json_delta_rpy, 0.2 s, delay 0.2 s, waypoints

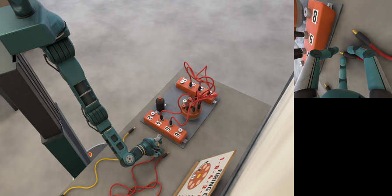R 368 -280 26, 60 21 -77, -73 -25 -63, 28, tips 0 -23 153, 19 11 153, -19 11 153. Base. Camera 149 -841 1180, 20 61 -77, 91 -40 -8

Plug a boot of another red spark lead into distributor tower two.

{"arm": {"position": {"x": -6.1, "y": -7.3, "z": -5.8}, "rotation": {"roll": -0.3, "pitch": 0.3, "yaw": 0.1}, "grip": 0.13, "thumb": {"thumb_x": 0.0, "thumb_y": 3.0, "thumb_z": -1.0}, "index": {"index_x": -3.0, "index_y": -2.0, "index_z": -1.5}, "middle": {"middle_x": 4.0, "middle_y": -2.0, "middle_z": -1.5}}, "base": {"forward": 0.3, "left": 0.0, "turn_left": 0.0}}
